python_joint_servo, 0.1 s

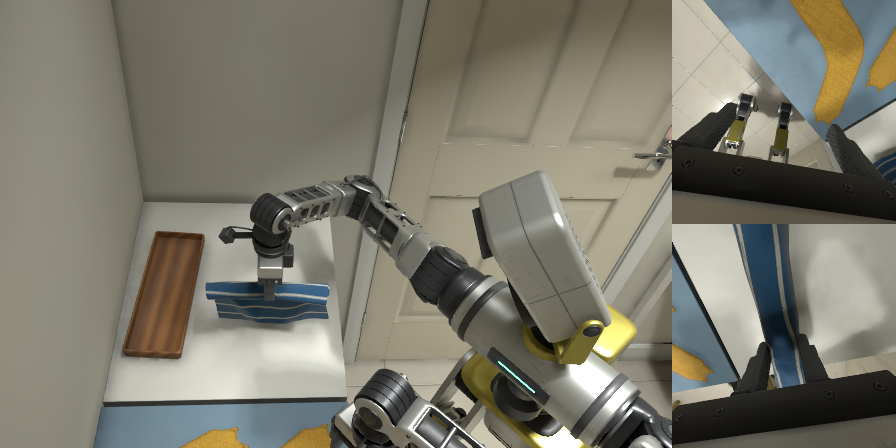R joints -54 70 78 119 -89 115 48, 246 -481 155, 0 0 -100, -61 -79 0, 33. L joints 111 3 -85 79 -70 100 -101, 400 -54 252, 0 0 -100, 0 -100 0, 110. Torso joints 341. Base. Camera 771 169 1170, -52 -49 -70, -74 66 9
right.servo_j([-0.950, 1.226, 1.364, 2.071, -1.562, 2.003, 0.835])
right.gripper.move(0.033)
left.servo_j([1.945, 0.059, -1.482, 1.387, -1.219, 1.740, -1.766])
left.gripper.move(0.110)
torso.move(0.341)
base.move(0.000, 0.000, 0.000)

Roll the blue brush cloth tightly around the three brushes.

right.servo_j([-0.969, 1.128, 1.334, 2.056, -1.647, 1.963, 0.715])
right.gripper.move(0.000)
